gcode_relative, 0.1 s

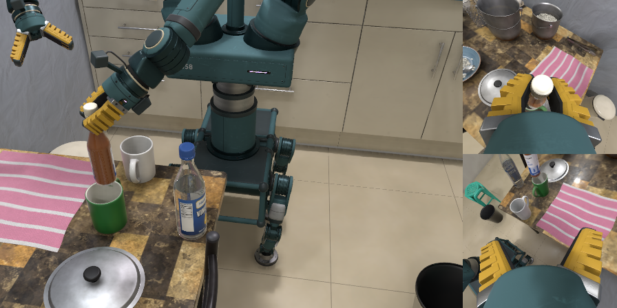R 437 -403 270, 52 52 -68, 62 -77 -11, 87. L 692 -184 279, 40 -70 -59, -87 -49 0, 20. Camera 1387 191 780, -78 -11 -62, -15 99 1

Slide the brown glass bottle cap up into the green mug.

T2 G91 G1 X1.9 Y-0.3 Z-8.5 A0.0 B0.0 C0.0 S1.8
